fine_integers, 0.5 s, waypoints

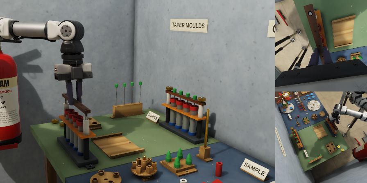R 562 -83 978, -3 -6 -100, 85 -52 1, 17. Base. Camera -181 -710 1237, 86 46 -23, 48 -88 3
56219,-8291,97765,27066,15104,-874,1663,0,0,0

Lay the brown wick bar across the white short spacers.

56233,-8275,95936,27065,15099,-863,780,-4,-2,0
